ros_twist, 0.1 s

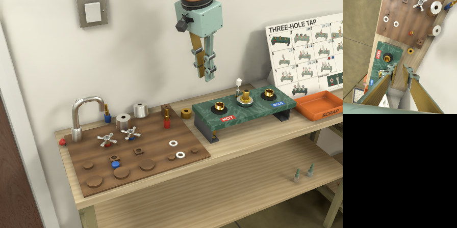R 1111 281 190, 21 4 -98, -20 98 -1, 22. Camera 588 -576 720, 35 74 -57, 91 -42 1

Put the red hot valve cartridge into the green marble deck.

twist: {linear: {x: -0.174, y: 0.027, z: -0.070}, angular: {x: -0.13, y: 0.59, z: 0.42}}
gripper: {position: 0.022}
